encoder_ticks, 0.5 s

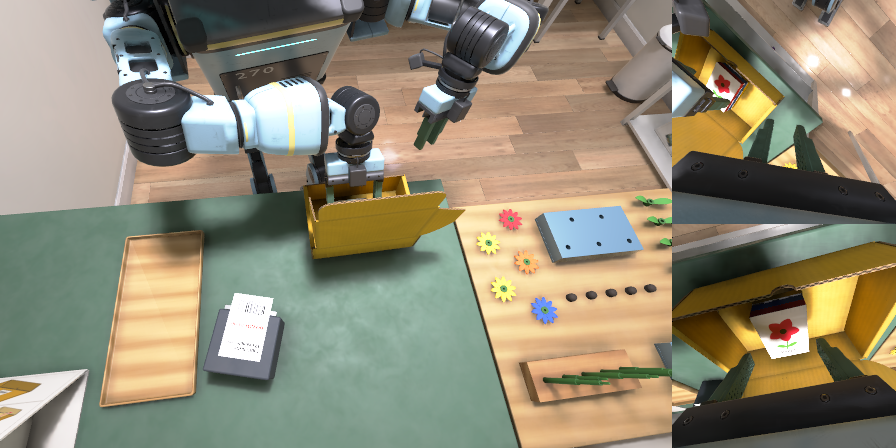R joints 136 0 -102 97 -103 85 -71, 501 63 87, 44 -9 -89, 19 98 0, 87. L joints 112 61 -57 126 -83 98 -99, 436 245 163, 15 -20 -97, -27 93 -24, 29. Torso joints 329. Base. Camera 785 -102 707, -38 17 -91, 33 94 4
3600,2045,889,3151,876,3014,1243,87,3320,2745,1398,3482,1103,3159,923,29,329,0,0,2048

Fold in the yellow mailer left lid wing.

3616,2211,915,3327,940,3025,1245,34,3260,2690,1378,3253,976,2984,813,0,329,0,0,2048
